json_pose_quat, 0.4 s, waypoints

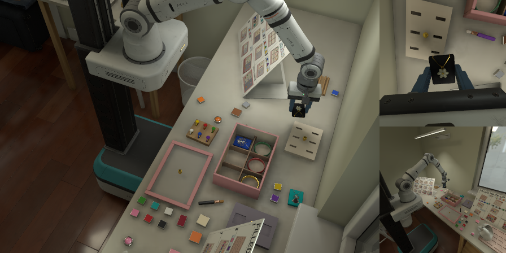R 679 41 119, 1 0 -100, -97 -26 -1, 47. Base. Camera 677 -993 1279, -24 55 -80, 92 39 0
{"arm": {"position": [0.679, 0.041, 0.119], "rotation": [0.005, -0.793, 0.609, -0.003], "gripper": 0.047}, "base": [0.000, 0.000, 0.000]}

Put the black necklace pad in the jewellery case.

{"arm": {"position": [0.613, -0.058, 0.120], "rotation": [0.001, -0.913, 0.407, 0.001], "gripper": 0.037}}
